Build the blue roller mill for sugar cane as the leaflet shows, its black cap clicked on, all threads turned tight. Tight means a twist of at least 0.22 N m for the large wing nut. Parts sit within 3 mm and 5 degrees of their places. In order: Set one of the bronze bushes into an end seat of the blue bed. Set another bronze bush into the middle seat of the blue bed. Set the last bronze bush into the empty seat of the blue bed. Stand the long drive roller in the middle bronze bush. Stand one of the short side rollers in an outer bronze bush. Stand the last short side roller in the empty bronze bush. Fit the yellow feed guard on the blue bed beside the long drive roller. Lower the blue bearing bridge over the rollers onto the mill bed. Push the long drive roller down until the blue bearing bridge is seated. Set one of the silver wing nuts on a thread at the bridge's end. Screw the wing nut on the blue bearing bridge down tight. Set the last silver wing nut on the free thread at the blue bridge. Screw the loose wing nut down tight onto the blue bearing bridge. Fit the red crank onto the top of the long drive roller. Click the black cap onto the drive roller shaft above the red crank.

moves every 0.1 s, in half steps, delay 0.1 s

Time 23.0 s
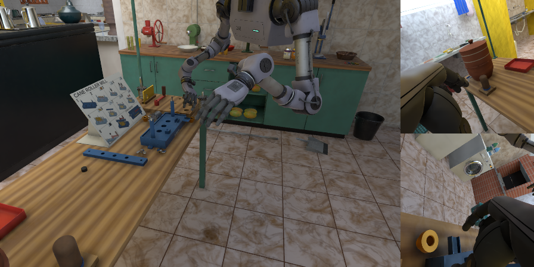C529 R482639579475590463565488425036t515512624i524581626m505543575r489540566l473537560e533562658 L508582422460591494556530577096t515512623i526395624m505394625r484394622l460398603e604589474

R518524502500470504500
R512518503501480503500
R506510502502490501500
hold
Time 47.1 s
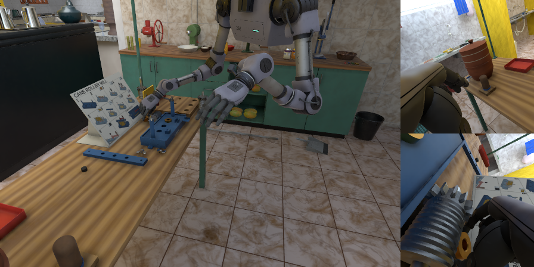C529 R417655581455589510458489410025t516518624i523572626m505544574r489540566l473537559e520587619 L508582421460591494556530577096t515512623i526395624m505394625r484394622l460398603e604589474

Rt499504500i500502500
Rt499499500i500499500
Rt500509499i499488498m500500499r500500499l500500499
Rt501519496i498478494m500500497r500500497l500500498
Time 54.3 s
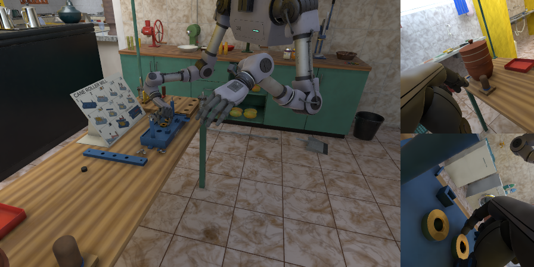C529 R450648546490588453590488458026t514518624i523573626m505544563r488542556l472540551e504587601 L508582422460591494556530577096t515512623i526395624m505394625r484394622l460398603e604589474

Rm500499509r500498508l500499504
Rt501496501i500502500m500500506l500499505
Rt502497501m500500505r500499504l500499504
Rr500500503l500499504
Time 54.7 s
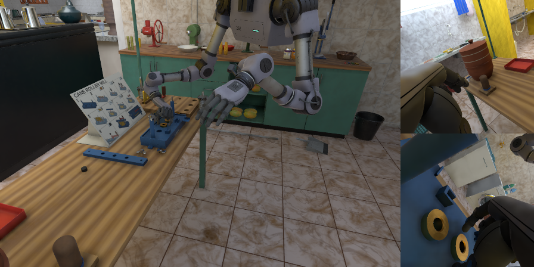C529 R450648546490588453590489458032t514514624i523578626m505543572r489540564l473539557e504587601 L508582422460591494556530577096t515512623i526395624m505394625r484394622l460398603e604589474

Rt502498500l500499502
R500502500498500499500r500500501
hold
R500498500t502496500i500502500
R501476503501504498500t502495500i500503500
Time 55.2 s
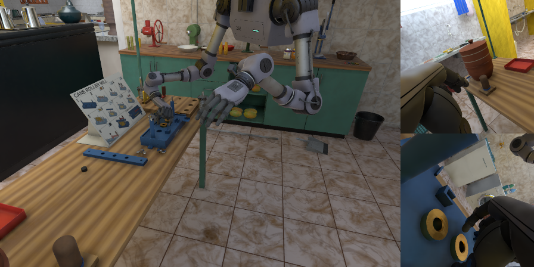C529 R450648546490588453590488458033t515513624i523578626m505543574r489540566l473538559e504587601 L508582422460591494556530577096t515512623i526395624m505394625r484394622l460398603e604589474

R499456509501510498500
R495458518502522497500t499500500
R493472522504532493500t499502500
R494480525504536490500
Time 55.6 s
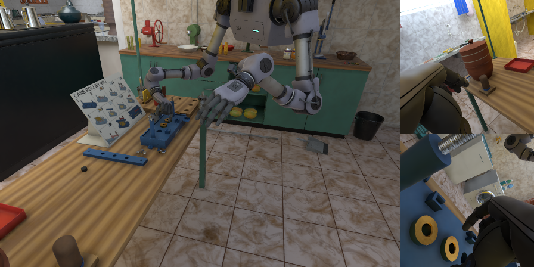C529 R449641549486589456585487449038t516510624i524581626m505543574r489540566l473538559e507587609 L508582422460591494556530577096t515512623i526395624m505394625r484394622l460398603e604589474

R494482525504538490500
R493484526503538492500t499501500
R495484527503538492500
R495484527504538493500
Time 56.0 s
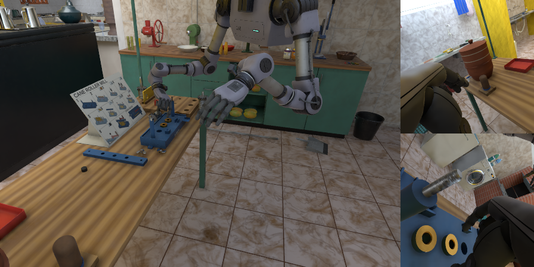C529 R447637554481591463567484427036t515512624i524581626m505543574r489540566l473538559e511585621 L508582421460591494556530577096t515512623i526395624m505394625r484394622l460398603e604589474

R494484525504536493500
R492484523503536492500
R491486525503536492500
R493484526504538493500
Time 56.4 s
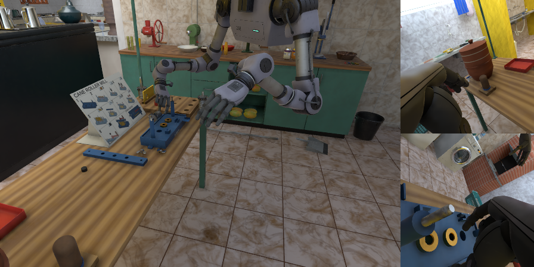C529 R446634560477593471544483412036t515512624i524581626m505543574r489540566l473538559e515582631 L508582421460591494556530577096t515512623i526395624m505394625r484394622l460398603e604589474

R493484526504538493500
R494484525504538493500
R491484525505538492500
R491486525504538493500
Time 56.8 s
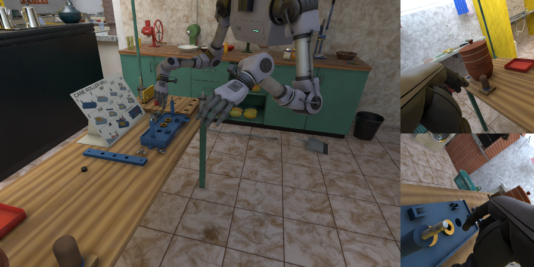C529 R444631566476595481518485403036t515512624i524581626m505543574r489540566l473538559e519578638 L508582422460591494556530577096t515512623i526395624m505394625r484394622l460398603e604589474

R491486525504538493500
R493486526503536492500
R492484523504536490500
R492486523505538492500
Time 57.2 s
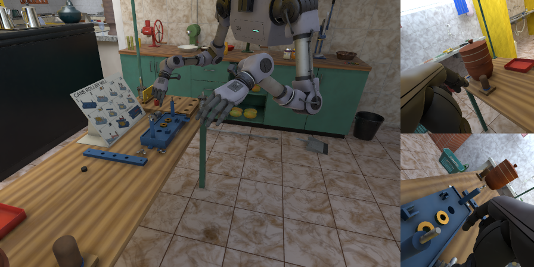C529 R443628571478597490490487401036t515512624i524581626m505543574r489540566l473538559e522575643 L508582422460591494556530577096t515512623i526395624m505394625r484394622l460398603e604589474

R494488525504538493500
R499492523502538494500
R501494524500538493500
R505498522498538492500
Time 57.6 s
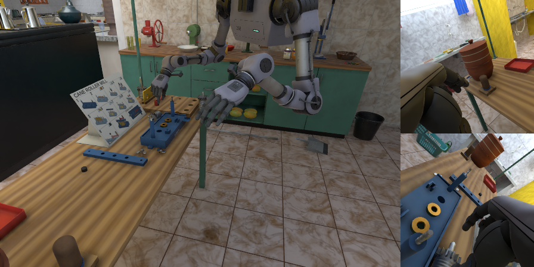C529 R442625577482598497463491408036t515512624i524581626m505543574r489540566l473538559e526574645 L508582422460591494556530577096t515512623i526395624m505394625r484394622l460398603e604589474

R508500524497538493500
R512504522496538495500
R515508521496538495500
R518512521494538494500
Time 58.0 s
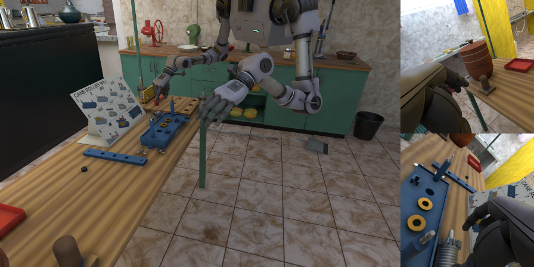C529 R444625582486599499439491421036t515512624i524581626m505543574r489540566l473538559e532574646 L508582422460591494556530577096t515512623i526395624m505394625r484394622l460398603e604589474

R519512519493538496500
R520512520493538496500
R520514520492538495500
R520514520492538495500
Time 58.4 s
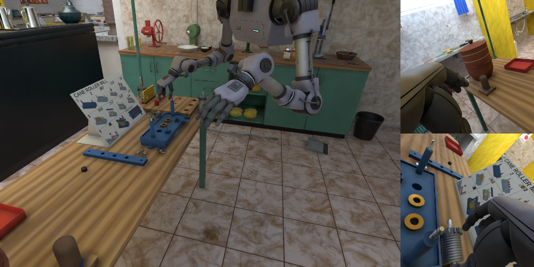C529 R448628586490599498420490441036t515512624i524581626m505543574r489540566l473538559e541574645 L508582421460591494556530577096t515512623i526395624m505394625r484394622l460398603e604589474

R519514522493538496500
R520514520493538496500
R519512519493536496500
R520512520492538495500
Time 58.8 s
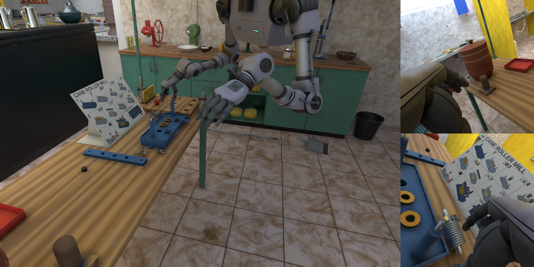C529 R452631590492600494406490466036t515512624i524581626m505543574r489540566l473538559e549575642 L508582421460591494556530577096t515512623i526395624m505394625r484394622l460398603e604589474

R520514520492538495500
R520514520493538496500
R520514520493538496500
R520514520493536496500
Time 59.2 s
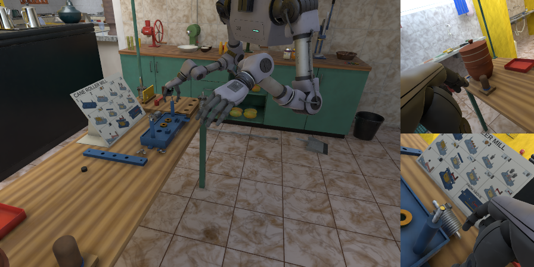C529 R456633594493599491401493493036t515512624i524581626m505543574r489540566l473538559e555575639 L508582421460591494556530577096t515512623i526395624m505394625r484394622l460398603e604589474

R520512520493538496500
R520512520493538496500
R520514520492538495500
R520514520492536495500
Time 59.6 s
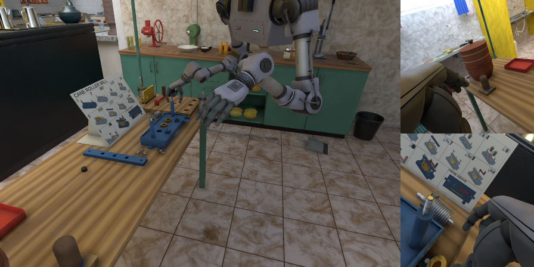C529 R461636598494599486403497524036t515512624i524581626m505543574r489540566l473538559e560576636 L508582421460591494556530577096t515512623i526395624m505394625r484394622l460398603e604589474

R519512519493534496500
R516510515495528497500
R512508510497520498500
R506502506498510499500
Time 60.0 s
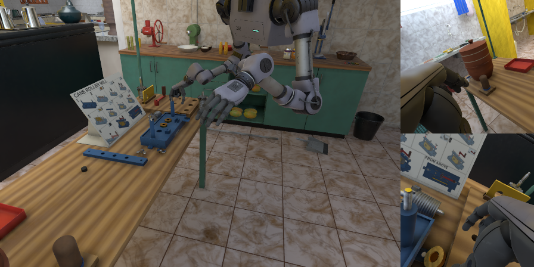C529 R464638601493598483409501542036t515512624i524581626m505543574r489540566l473538559e563576634 L508582421460591494556530577096t515512623i526395624m505394625r484394622l460398603e604589474

R501500503
hold
hold
R499504490509496496500
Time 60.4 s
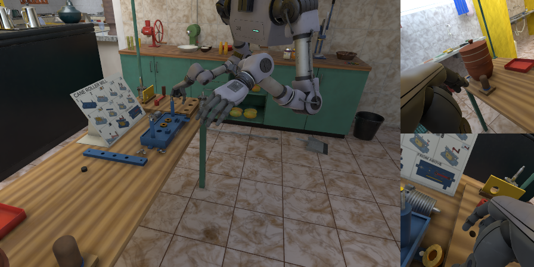C529 R465638602493598483410501544036t515512624i524581626m505543574r489540566l473538559e563576634 L508582422460591494556530577096t515512623i526395624m505394625r484394622l460398603e604589474

R497508482520492494500
R495510473528488494500
R495510473532486494500
R495510473533486493500
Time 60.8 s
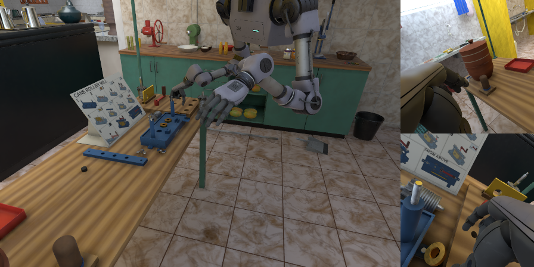C529 R464640599497600498408498538036t515512624i524581626m505543574r489540566l473538559e563582620 L508582421460591494556530577096t515512623i526395624m505394625r484394622l460398603e604589475

R497510472530488493500
R498510477525490497500
R498508485520492498500
R500504493511496498500
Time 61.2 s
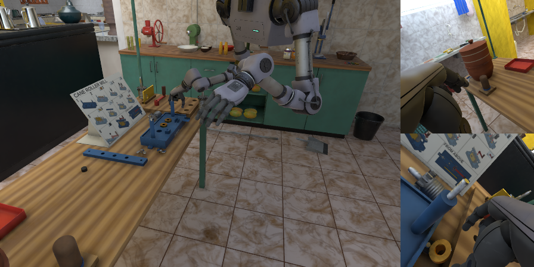C529 R464642594500598518405495530036t515512624i524581626m505543574r489540566l473538559e563586607 L508582421460591494556530577096t515512623i526395624m505394625r484394622l460398603e604589475

hold
hold
hold
R500520496497496501500
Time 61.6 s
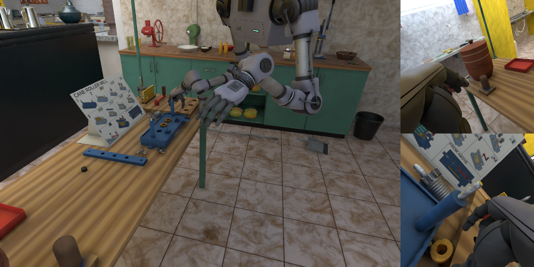C529 R464642594501598521404495529036t515512624i524581626m505543574r489540566l473538559e563587606 L508582422460591494556530577096t515512623i526395624m505394625r484394622l460398603e604589474

R500540493497494501500
R500546493500494500500
R499538494500496500500
R499532497
